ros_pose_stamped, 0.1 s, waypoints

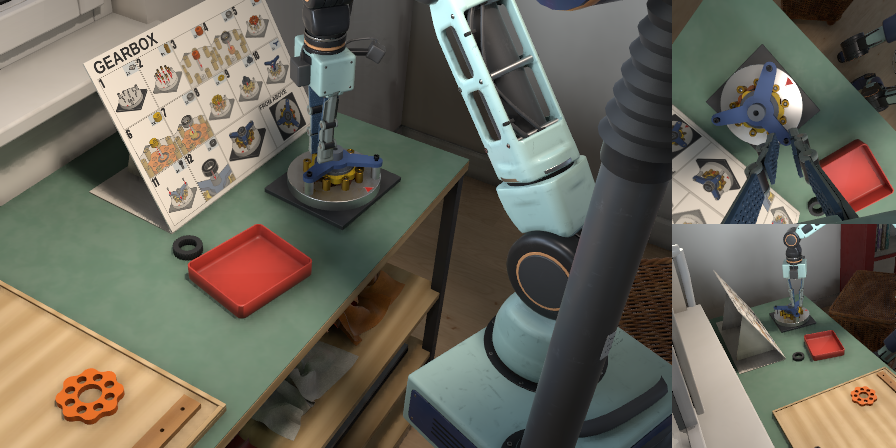R 557 -61 123, 0 0 -100, -98 20 0, 19. Base. Camera -346 660 903, 59 -50 -63, -62 -78 4
pose: {position: {x: 0.5568, y: -0.0610, z: 0.1233}, orientation: {x: -0.631, y: 0.776, z: 0.000, w: 0.003}}
gripper: {position: 0.0189}
base: {forward: 0.0000, left: 0.0000, turn_left: 0.000}

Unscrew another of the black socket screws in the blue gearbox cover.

pose: {position: {x: 0.5608, y: -0.0427, z: 0.1074}, orientation: {x: -0.244, y: 0.970, z: 0.003, w: 0.003}}
gripper: {position: 0.0196}
base: {forward: -0.0005, left: 0.0003, turn_left: 0.000}
